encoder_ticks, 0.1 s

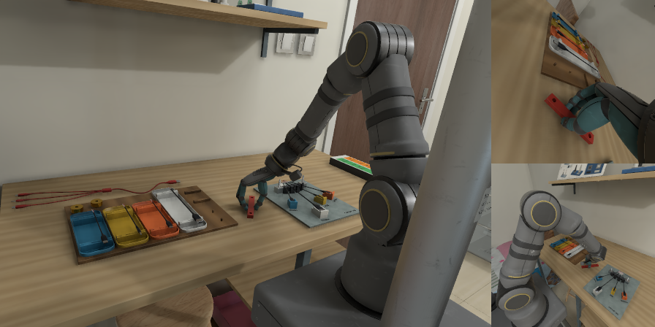R joints 15 22 -1 120 61 41 -118, 449 1 12, 0 0 -100, 59 81 1, 12, tips 13 26 104, 20 51 105, 6 51 105. Torso joints 473. Base. Camera -179 476 409, 77 -54 -33, -55 -83 9
2214,2301,2037,3410,2741,2512,705,12,13,26,104,20,51,105,6,51,105,473,0,0,2048

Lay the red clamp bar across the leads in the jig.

2212,2295,2036,3411,2737,2515,712,0,14,33,101,19,47,104,6,47,104,473,0,0,2048
